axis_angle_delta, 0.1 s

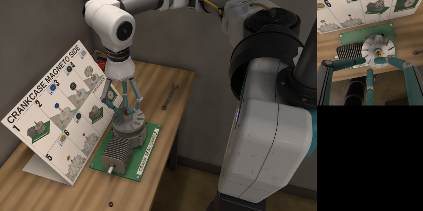R 376 -186 193, 1 -1 -100, -64 -77 0, 23, tips 0 -19 199, 15 9 199, -16 9 199. Base. Camera 81 346 815, 23 -67 -71, -94 -33 0

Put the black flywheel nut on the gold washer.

position: -0.9 6.1 0.4; rotation: -0.68 0.72 0.14 0.2; gripper: 2.6; thumb: 0.0 -0.1 0.0; index: 0.2 0.1 0.0; middle: -0.2 0.1 0.0
base: 0.0 0.0 0.0
